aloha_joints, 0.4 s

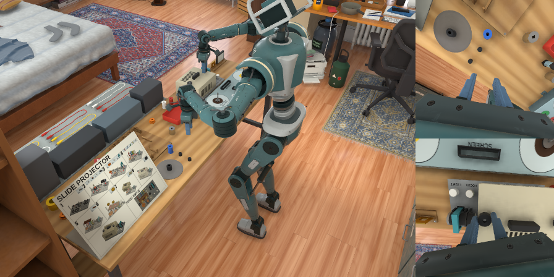R joints 80 30 -87 82 -98 87 -146, 525 -146 119, 0 0 -100, -29 96 0, 28. L joints 91 101 -99 132 85 -84 -126, 274 396 150, -1 -1 -100, 38 -92 0, 37. Torso joints 440. Base. Camera -457 1410 1201, 39 -63 -67, -85 -52 -1
[1.590, 1.759, -1.733, 2.306, 1.480, -1.470, -2.195, 0.34, 1.391, 0.527, -1.515, 1.423, -1.715, 1.515, -2.541, 0.26, 0.440, 0.000, 0.000, 0.000]

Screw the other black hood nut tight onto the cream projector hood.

[1.590, 1.759, -1.733, 2.306, 1.480, -1.469, -2.195, 0.34, 1.373, 0.528, -1.488, 1.425, -1.733, 1.528, -1.944, 0.23, 0.440, 0.000, 0.000, 0.000]
